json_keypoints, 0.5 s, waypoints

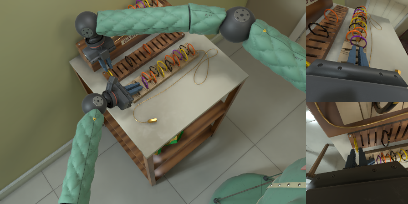R 906 183 81, -26 2 -97, -5 -100 0, 11. L 776 139 36, -5 -90 -42, -100 5 0, 9. Camera 337 423 1017, 32 -26 -91, -67 -74 -2
{"right": {"points": [937.2, 181.0, 196.4, 906.7, 198.7, 80.6, 905.0, 167.4, 80.5]}, "left": {"points": [781.6, 247.8, 87.2, 761.6, 140.0, 36.3, 790.5, 138.5, 36.3]}}

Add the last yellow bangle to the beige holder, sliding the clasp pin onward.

{"right": {"points": [937.6, 183.4, 178.1, 908.1, 201.0, 62.1, 906.4, 169.8, 62.0]}, "left": {"points": [778.7, 216.1, 85.8, 758.5, 108.4, 34.7, 788.0, 107.0, 34.7]}}
